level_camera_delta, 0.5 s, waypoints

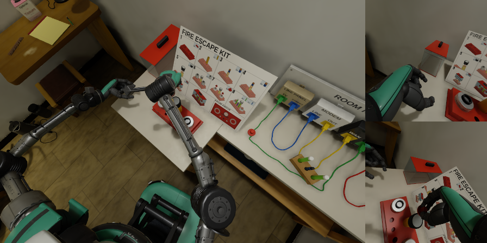R -126 567 330, 0 100 0, 0 0 100, 8, tips 14 35 124, 24 58 126, 6 57 125, -10 43 56, -22 42 51. L -334 658 398, 79 62 -1, -2 1 -100, 28, tips 15 -17 124, 15 -76 125, 6 -43 74, -10 -40 66, -21 -39 59. Base. Camera 754, -12 94 33, 99 13 0

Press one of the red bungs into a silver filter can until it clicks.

R442575522501483500492t502516494i498491496m500494497r500499500l501499501 L500499500500500500499t500500500i500499500m500500501r500501500l500500500 B500500500
